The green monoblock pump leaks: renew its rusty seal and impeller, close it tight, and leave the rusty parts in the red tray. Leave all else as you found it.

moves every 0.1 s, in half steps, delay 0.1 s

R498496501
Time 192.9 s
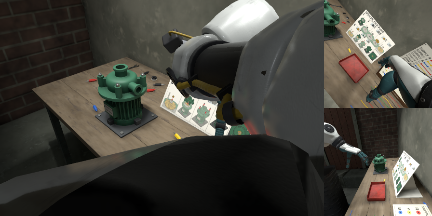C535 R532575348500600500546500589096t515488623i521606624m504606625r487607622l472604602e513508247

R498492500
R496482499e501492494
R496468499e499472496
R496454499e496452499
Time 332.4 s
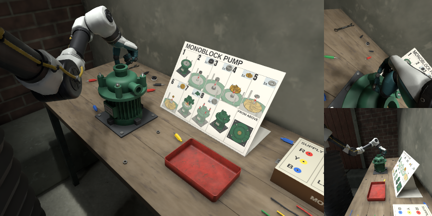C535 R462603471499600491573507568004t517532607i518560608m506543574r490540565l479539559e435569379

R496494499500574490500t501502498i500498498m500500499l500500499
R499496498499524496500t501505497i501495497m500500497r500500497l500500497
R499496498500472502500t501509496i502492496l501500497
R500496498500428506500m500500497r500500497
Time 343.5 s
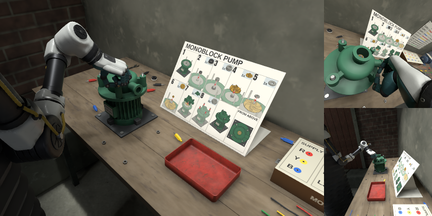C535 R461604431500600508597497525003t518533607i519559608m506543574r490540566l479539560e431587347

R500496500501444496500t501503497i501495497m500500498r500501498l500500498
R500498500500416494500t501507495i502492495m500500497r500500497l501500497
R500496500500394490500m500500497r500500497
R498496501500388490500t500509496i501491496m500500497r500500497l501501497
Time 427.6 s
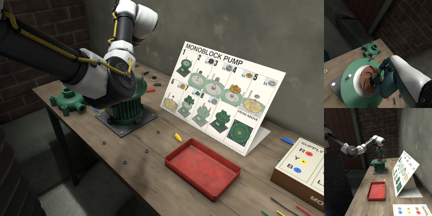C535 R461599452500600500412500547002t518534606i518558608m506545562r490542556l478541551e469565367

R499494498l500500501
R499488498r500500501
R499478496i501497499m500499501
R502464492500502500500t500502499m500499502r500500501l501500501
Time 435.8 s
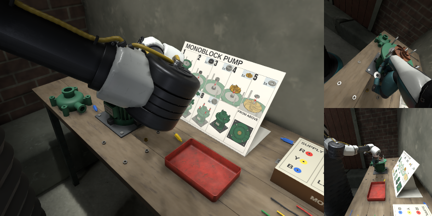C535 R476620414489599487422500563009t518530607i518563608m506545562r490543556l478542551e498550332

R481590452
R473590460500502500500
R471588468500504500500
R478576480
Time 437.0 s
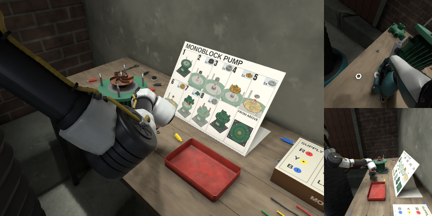C535 R470652403489599487423500563009t518530606i518563608m506545562r490543556l478542551e481570326

Rt500501500i500499500
Rt500499500i500501500
Rt500496500i500504500
Rt499494500i499506500m500500501
Rt499494501i499507500m500499505r500499502l500500503
Rt499496501i499506500m500499506r500498506l500499504
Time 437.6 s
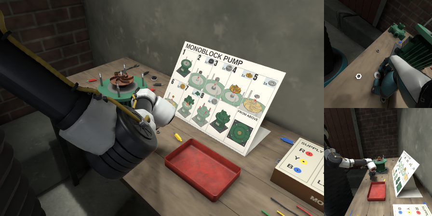C535 R470653403489599487423500563016t517526606i517567608m506545563r490543556l478542551e481570326

Rt499497500m500500506r500498504l501498506
R500494500t499496500m500500506r500498506l500499503
R500474502500498500500m500499505r500499505l500500502
R495446503500496500500t500499500m500499504l500500502
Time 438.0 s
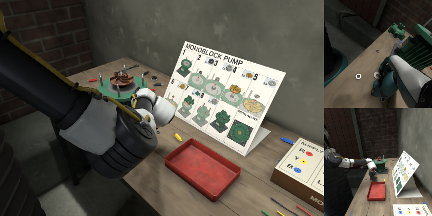C535 R470652403489599487423500563022t516521607i517572608m506544571r490540563l478540557e481570326

R490416506500486500500t500501500r500500502
R487396511500478500500r500500501
R483388520498478500500
R481388526498484501500l501499501
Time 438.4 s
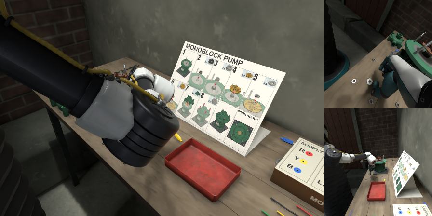C535 R469634404491599486416500554021t516521607i517572608m506543574r490540566l478540558e490562325

R480390532500488502500
R478394538
R478396548500502500500
R479404559500510500500
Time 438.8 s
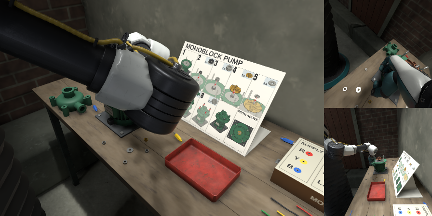C535 R465611412492599485412500548021t516522607i517572608m506543574r490540566l479539559e497550331

R480416573500520500500
R483432586500530502500
R488454600500542502500
R492472607500548500500
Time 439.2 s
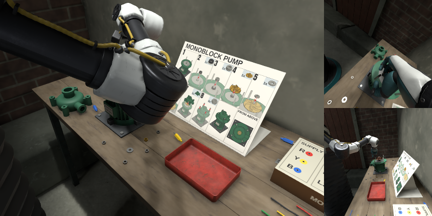C535 R461595428489598487422500563021t516522607i517572608m506543574r490540566l479539559e494553341

R496494608500552498500
R501514597500550498500
R502538560500532498500
R502554525502514499500
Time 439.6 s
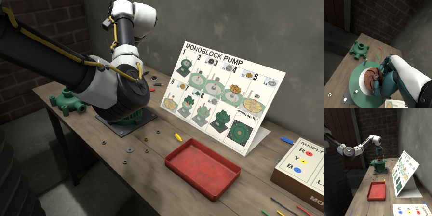C535 R460595450485598490449500586021t516522607i517572608m506543574r490540566l479539559e477565356

R501552504
R500536498t501505500i501495500
R499518496500500498500
R499504498i501495500
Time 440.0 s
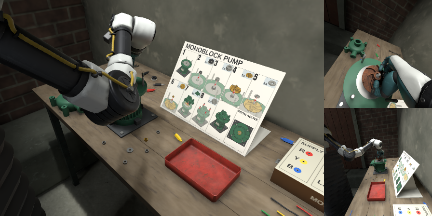C535 R461605452485598492451500587017t517524607i517570608m506543574r490540566l479539559e471569358

Ri500495500
Rt500501500i500495500
Rt500502500i500495500
Ri501495500
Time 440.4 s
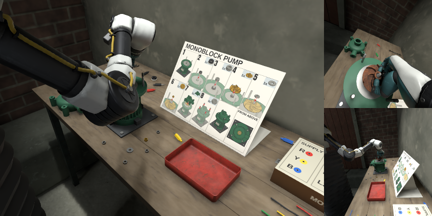C535 R461605452485599492451500587012t517527607i518564608m506543574r490540566l479539559e471569358

Rt500502499i500498499
Rt500506497i501494496m500500497r500500498l500500498
Rt501510495i502490494r500500497
Rt501510495m500500497r500500497l501500497
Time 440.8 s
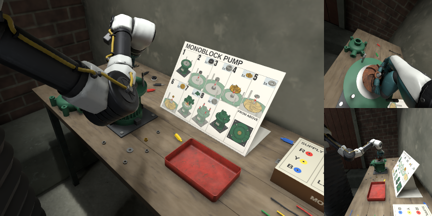C535 R461605452485599491451500587009t517528606i518563608m506543572r490540565l479539558e471569358

Rt501512495i502487494m500500497r500500497
Rm500500497r500500497l501501498
Rt501511495m500500497r500500497l500500498
Rm500500497r500500497l500500498
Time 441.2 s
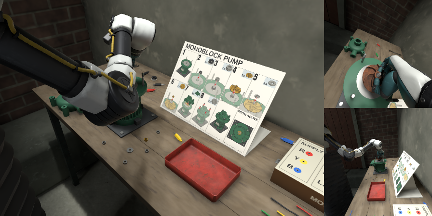C535 R461605452485599492451500587009t518529607i518563608m506543569r490540561l479540555e471569358

R499494498
R499486498m500500497r500501497l500501498
R498472500
R498454500
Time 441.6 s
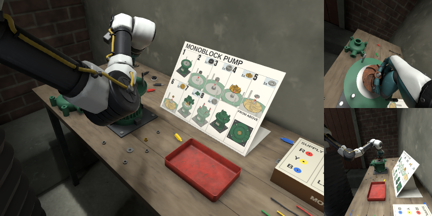C535 R461604452485599491451500587009t518529607i518563608m506543565r491540558l479540553e471569357

R499442496m500501498r499501499l500501499
R505438489500494500500
R518446478500482500500
R537464451500464500500m500501499r500501499l500501499
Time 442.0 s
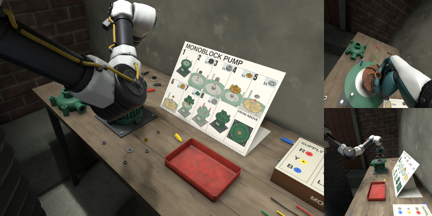C535 R462593451486599491449500586009t518529607i518563608m506544563r490541557l478541552e475566358

R555486427500452500500
R560512416500450502500
R554532415500452502500
R547548417500454500500
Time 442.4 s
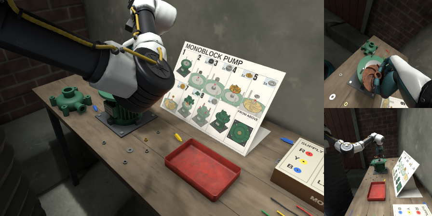C535 R474593436489599487424500564010t518529607i518563608m506545562r490542556l478542551e489555351

R542556422500456500500
R537562427498458500500
R534568430498460500500
R529574431498458500500
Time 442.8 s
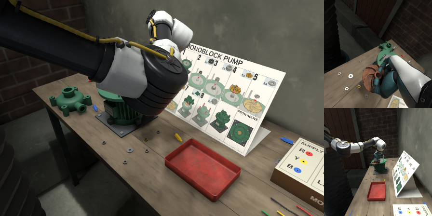C535 R483606420494599484407500537010t518529607i518563608m506545562r490542556l478542551e494551344

R527578434498458500500
R523580442500456500500
R519578447500456500500
R512560460498464500500
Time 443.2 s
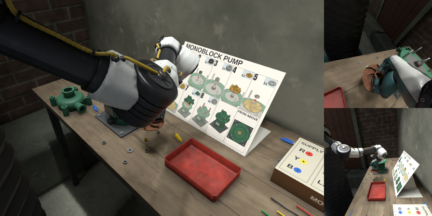C535 R489624407498599483400500507010t518529607i518563608m506545562r490542556l478542551e490558344

R504540474499474498500
R501516488500486498500
hold
R498494500
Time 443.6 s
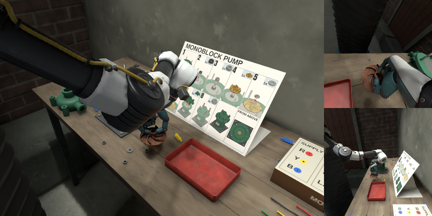C535 R491632402501599483400500490010t518529607i518563608m506545562r490542556l478542551e484563347

hold
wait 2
B499498499
B496493497
B493486494
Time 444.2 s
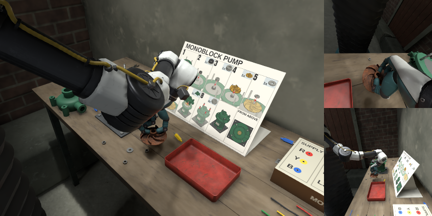C535 R491632402502598483400500491010t518529607i518563608m506545562r490542556l478542551e484563347

B490479491
B487474488
B484469486
B482467485
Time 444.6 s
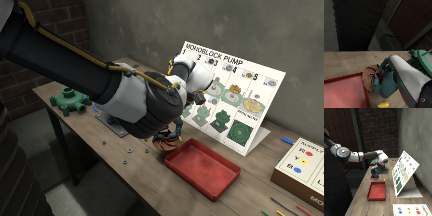C535 R504632395501598483400500494010t518529607i518563608m506545562r490542556l478542551e493563341

B482466485
B482466484
B483468485
B485471487
